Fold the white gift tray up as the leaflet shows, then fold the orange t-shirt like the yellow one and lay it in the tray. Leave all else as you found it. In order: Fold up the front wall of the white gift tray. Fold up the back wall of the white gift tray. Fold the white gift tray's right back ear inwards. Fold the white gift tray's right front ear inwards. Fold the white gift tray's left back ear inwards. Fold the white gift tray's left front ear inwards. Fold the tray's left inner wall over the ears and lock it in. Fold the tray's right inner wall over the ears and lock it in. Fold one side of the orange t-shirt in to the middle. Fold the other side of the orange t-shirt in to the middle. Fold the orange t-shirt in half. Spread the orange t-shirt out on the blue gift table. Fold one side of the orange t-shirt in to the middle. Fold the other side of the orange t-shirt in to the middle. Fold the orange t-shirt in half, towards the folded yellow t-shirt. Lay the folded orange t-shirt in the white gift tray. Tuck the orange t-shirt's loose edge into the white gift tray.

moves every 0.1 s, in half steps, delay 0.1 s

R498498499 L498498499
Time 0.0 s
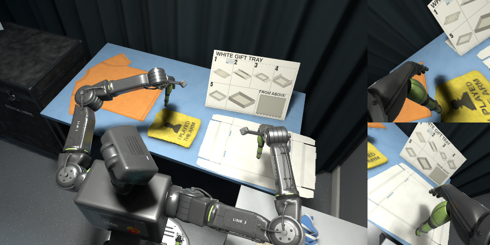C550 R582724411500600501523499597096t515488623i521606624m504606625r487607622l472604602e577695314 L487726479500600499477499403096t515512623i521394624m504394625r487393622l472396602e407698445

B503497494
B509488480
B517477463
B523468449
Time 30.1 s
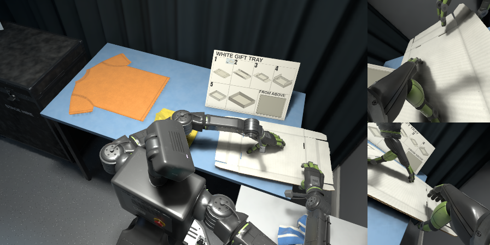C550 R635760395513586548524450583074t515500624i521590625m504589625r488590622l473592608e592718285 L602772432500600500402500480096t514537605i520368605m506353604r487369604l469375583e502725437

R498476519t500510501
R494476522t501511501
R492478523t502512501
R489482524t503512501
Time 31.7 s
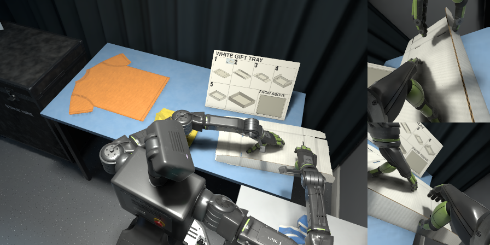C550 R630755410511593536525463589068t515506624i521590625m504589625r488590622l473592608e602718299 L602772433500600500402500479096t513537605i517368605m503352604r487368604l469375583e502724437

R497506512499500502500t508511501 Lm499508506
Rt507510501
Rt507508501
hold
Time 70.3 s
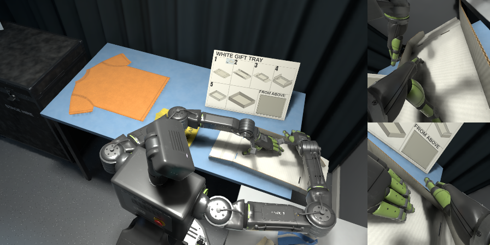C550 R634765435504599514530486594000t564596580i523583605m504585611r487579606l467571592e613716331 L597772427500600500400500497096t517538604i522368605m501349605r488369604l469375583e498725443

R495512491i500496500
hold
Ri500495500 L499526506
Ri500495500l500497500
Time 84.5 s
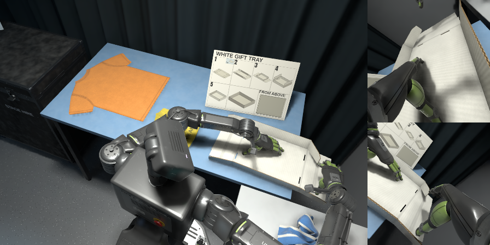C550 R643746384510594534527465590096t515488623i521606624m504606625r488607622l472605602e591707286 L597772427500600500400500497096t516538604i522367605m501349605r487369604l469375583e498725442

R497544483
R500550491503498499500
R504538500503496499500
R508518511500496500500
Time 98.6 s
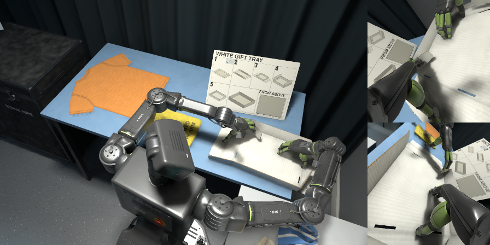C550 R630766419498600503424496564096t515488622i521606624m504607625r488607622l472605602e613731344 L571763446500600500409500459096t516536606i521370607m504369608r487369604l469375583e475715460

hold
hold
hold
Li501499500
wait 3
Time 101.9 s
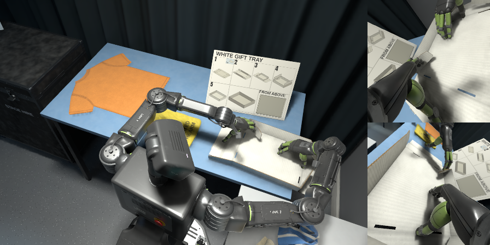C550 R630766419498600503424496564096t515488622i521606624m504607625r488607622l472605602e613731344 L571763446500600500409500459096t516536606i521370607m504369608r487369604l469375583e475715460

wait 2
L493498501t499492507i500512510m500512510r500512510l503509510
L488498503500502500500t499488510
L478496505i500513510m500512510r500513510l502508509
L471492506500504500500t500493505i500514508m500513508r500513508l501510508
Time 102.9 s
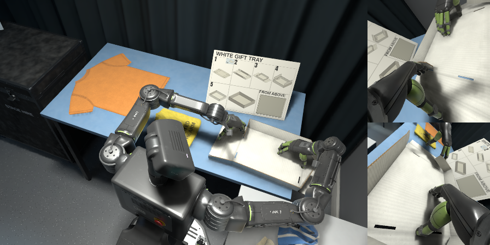C550 R630766419498600503424496564096t515488622i521606624m504607625r488607622l472605602e613731344 L562761448500600501407500463096t515521618i521395624m504395625r487396621l472396603e467714464

L455474492503506488500t500492504i500513500m500513500r500512500l500509504
L455470483506506483500t500493504i500505500m500505500r500505500l500504502
L467470476507508481500t500489504i500504500m500505500r500504500l500503501
L480470468506508483500t500490502i500502500m500503500l500502501
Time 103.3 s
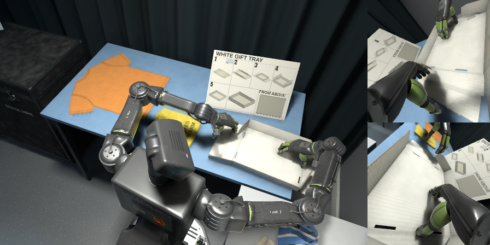C550 R630766419498600504424496564096t515488622i521606624m504607625r488607622l472605602e613731344 L553755446511599504406511468090t515513623i521408625m504407625r488408622l472406608e456713468

L494470457503506484500t500491501i500503500
L505470447503506484500t500494501i500501500m500501500
Rt501505501 L510472441505506485500t500490501i500506500m500504500
L511474439505506485500t500496500i500501500m500501500
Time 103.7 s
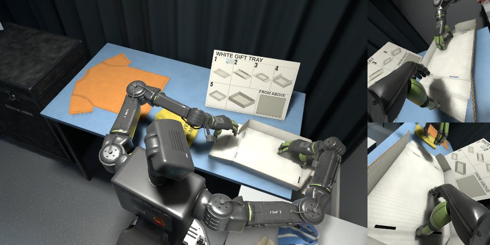C550 R630766419498600504424496564096t515488622i521606624m504607625r488607622l472605602e613731344 L553749436523597507407524473076t515502625i521410625m504410625r488410622l472408608e453712468

L508476440502506486500i500499500
Rm500493503 L505482443502506486500t500500499
L497492450503504488500t500494500i500503500m500502500
Rm500492502 L489502457502504490500t501482500i500510500m500505500
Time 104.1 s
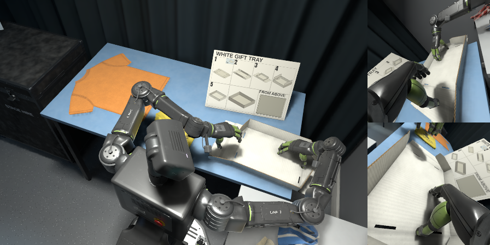C550 R630766419498600504424496564096t515488622i521606624m504607625r488607622l472605602e613731344 L555745423534594509409535478071t515497624i521411626m504411625r488410622l472408608e459712467

L487510465501504489500t500499500i500499500m500499500
L486516469500502491500t500505500
L488516479501502494500
Rt502505502 L493510488
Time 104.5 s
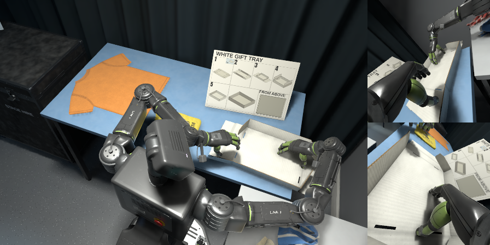C550 R630766419498600504424496564096t515488622i521606624m504606625r488607622l472605602e613731344 L553747415541591509411542480067t515493625i521412626m504411625r488410622l472408608e462715466

L495506496
Rm501493502
Rt502505501
Rt502504501
hold
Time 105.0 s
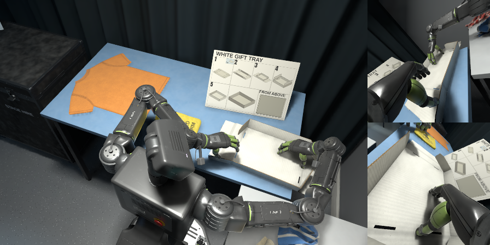C550 R630766419498600504424496564096t515488622i521606624m504606626r488607622l472605602e613731344 L552748414541591509411542481070t515495625i521411626m504411625r488410622l472408608e462716466

hold
hold
Rm501493501 L499500502
hold
hold
Rt501504501 L499498502
Rm500494502
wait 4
L496504498
L495508496
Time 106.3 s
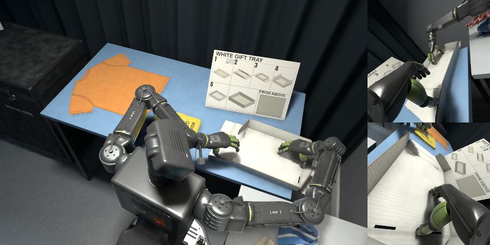C550 R630766419498600504424496564096t515488623i521606624m504606625r488607622l472605602e613731344 L552748415541591509411542481070t515495625i521411626m504411625r488410622l472408608e462716466

L496518494
L498526495
L498532495
L500534500
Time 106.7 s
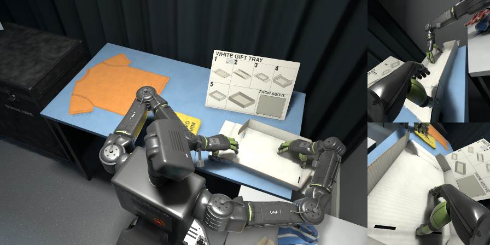C550 R630766419498600504424496564096t515488623i521606624m504606625r488607622l472605602e613731344 L552752413541591509411542481070t515495625i521411626m504411625r488410622l472408608e463719466

L504520511
L509504524500502500500
L513494539500504500500
Rt501504500 L516492550500506500500
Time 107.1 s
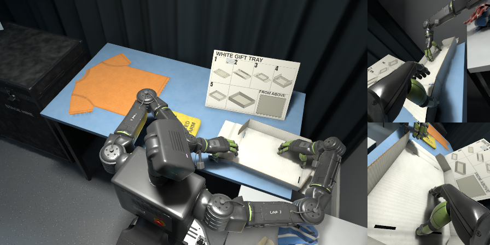C550 R630766419498600504424496564096t515488623i521606624m504606625r488607622l472605602e613731344 L553757416541591509411542481070t515495625i521411626m504411625r488410622l472408608e462722467

L525492549500508500500
L535492543500510500500t499500499
Rt502505501 L543492536500510500500
L547492527501508498500
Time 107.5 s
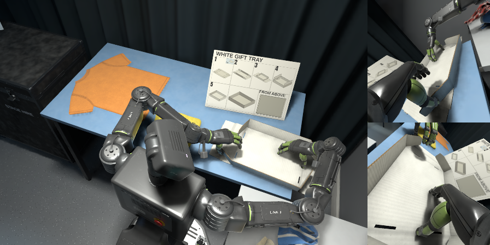C550 R630766419498600504424496564096t515488622i521606624m504607625r488607622l472605602e613731344 L559755425541591506410542486071t516496625i521411626m504411625r488410622l472408608e457720468

L551492513501506498500t498499500
L551494504500504500500
L549496494
L547496489
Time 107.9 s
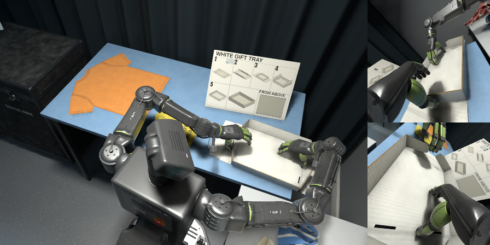C550 R630766419498600504424496564096t515488622i521606624m504607625r488607622l472605602e613731344 L570754429542591504410542491071t514497624i521411626m504411625r488410622l472408608e463718466

Rm501493501 L543498483501498498500t500498500
L540500477501494498500
L532500475500492500500
L522500477498492499500t501499501
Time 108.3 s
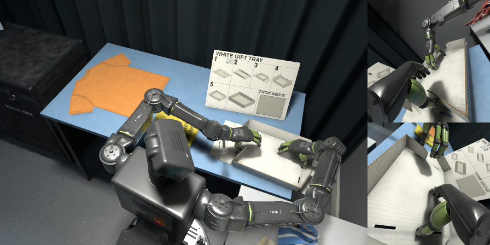C550 R630766419498600503424496564096t515488622i521606624m504607625r488607622l472605602e613731344 L580754425542591505410542489070t514496624i521411626m504411625r488410622l472408608e473719462

L512500484501494498500
Rm500492502 L505500489501496498500
Lt501499500
hold
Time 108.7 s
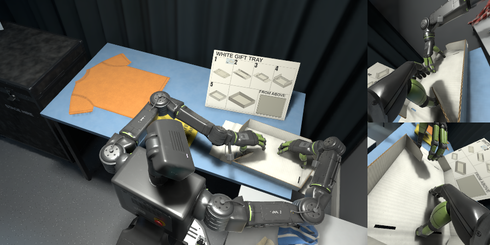C550 R630766419498600503424496564096t515488622i521606624m504607625r488607622l472605602e613731344 L584754421542591507411542485070t514495625i521411626m504411625r488410622l472408608e478719459

Lt502499500
L500498500
Lt501500500
Rt501505502m501492503
hold
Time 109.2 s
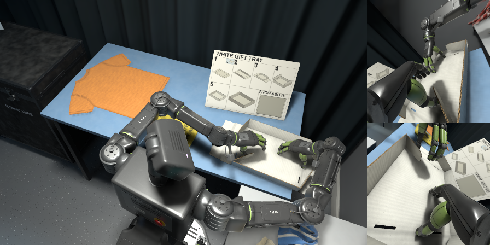C550 R630766419498600503424496564096t515488622i521606624m504607625r488607622l472605602e613731344 L584754421542591507411542485069t515495625i521411626m504411625r488410622l472408608e478720459

hold
Rt501505501
Rt501504500 Lt500501500
Rm500493502
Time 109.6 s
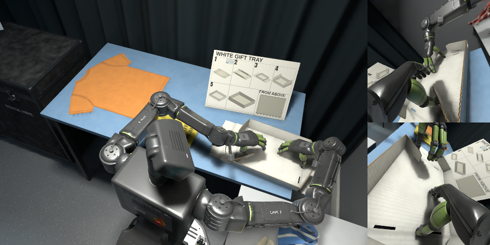C550 R630766420498600504424496564096t515488622i521606624m504606626r488607622l472605602e613731344 L584754421542591507411542485069t515495625i521411626m504411625r488410622l472408608e478720459

hold
Lt500500499
Rt501504501m500492501
hold
hold
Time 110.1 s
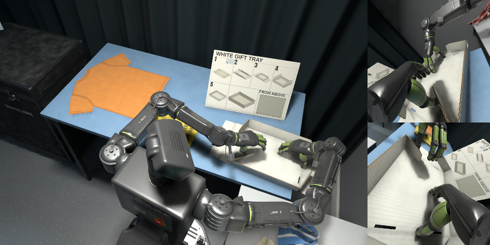C550 R630766419498600504424496564096t515488622i521606624m504607626r488607622l472605602e613731344 L584754421542591507411542485070t515496624i521411626m504411625r488410622l472408608e478720459

hold
Lt500500501
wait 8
Rt500504501
hold
hold
Lt501499499
hold
hold
hold
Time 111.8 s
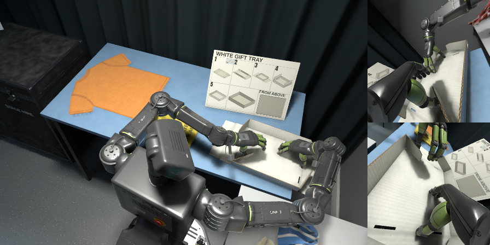C550 R630766419498600504424496564096t515488622i521606624m504606625r488607622l472605602e613731344 L584754421542591507411542485069t515495624i521411626m504411625r488410622l472408608e478720459

hold
Lt500500501
hold
Rm501493502 Lt500501501
Rt501504501
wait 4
L493498506t500498500i500503500m500504500r500503500l500503501
L488498512t500497500i500504500m500505500r500504500l500505501
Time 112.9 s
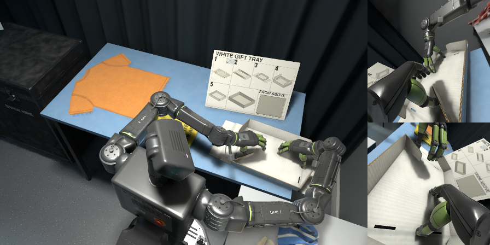C550 R630766419498600504424496565096t515488622i521606624m504606625r488607622l472605602e613731344 L584754421542591507411542485070t515496625i521411626m504411625r488410622l472409608e478720459

L482496520500502500500i500504500r500504500
L475494526500504500500t500497500r500503500
L468488525t500497500
L466484520500502500500i500502500m500501500
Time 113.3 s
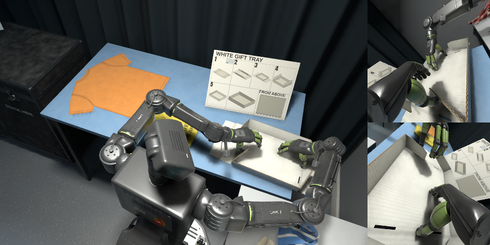C550 R630766419498600504424496565096t515488622i521606624m504606625r488607622l472605602e613731344 L579753426542591506410542487063t515493625i521415626m504415625r488415622l472414609e473719462

Rm500493502 L468474512t501491500i500506500m500503500
L465466508499500497500t500499500i500501500m500500501
L462468506500500496500i500498500m500499500
L456476508501500494500i500497500
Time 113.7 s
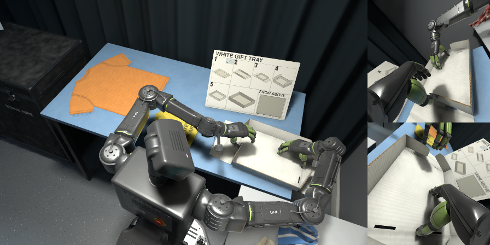C550 R630766419498600504424496564096t515488622i521606624m504606625r488607622l472605602e613731344 L572747428544590506411544487056t515488625i521418626m504417626r488415622l472413609e466716465

L447490510502500492500
L436500510502502492500
L427506510500502491500
L423510508500502491500
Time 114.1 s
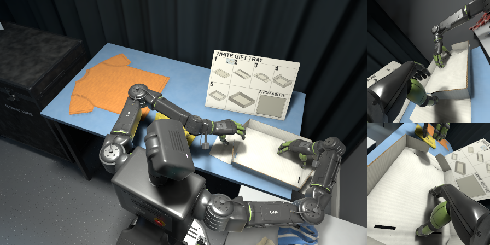C550 R630766419498600504424496564096t515488622i521606624m504606625r488607622l472605602e613731344 L560746430549587507414550488060t515491625i521416626m504416625r488415622l472413609e454717468

L426514507501502494500e423520508
L436516505e431514505
L442528501e442518501
L447540500
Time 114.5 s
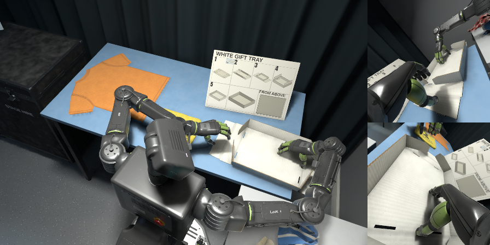C550 R630766419498600504424496564096t515488622i521606624m504606625r488607622l472605602e613731344 L545749431553585507416553489060t515491625i521416626m504416625r488415622l472413609e437722470

L461540499
L476536500
L487534499
L495528497
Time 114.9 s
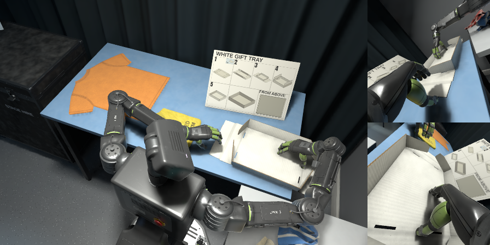C550 R630766419498600504424496564096t515488622i521606624m504606625r488607622l472605602e613732344 L537758431553585507416553489060t515491625i521416626m504416625r488415622l472413609e428729470

L498518499
L499512502500500500500
hold
hold
